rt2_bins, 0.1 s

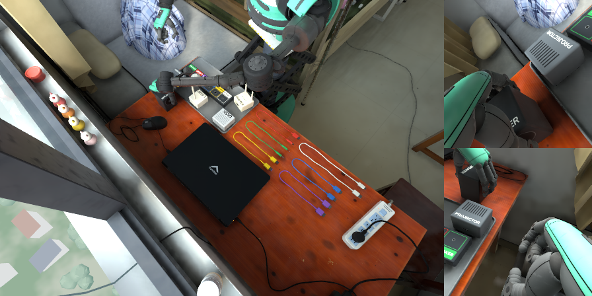R 464 -225 107, -9 36 -93, 97 25 1, 15, tips 17 26 106, 17 68 108, 6 44 74, -10 40 66, -21 39 60. L 609 14 50, 2 0 -100, -13 99 0, 76, tips 15 -1 125, 21 -92 126, 4 -93 126, -13 -93 122, -27 -94 107. Base. Camera 695 702 878, -18 -37 -91, -86 51 -3

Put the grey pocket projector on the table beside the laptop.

0 128 128 128 128 128 128 217 128 128 128 128 128 128 128 128 128 128 128 128 128 128 128 127 127 137 128 128 128 46 128 129 128 128 126 128 128 126 128 129 126 128 128 127 127 128 128 128
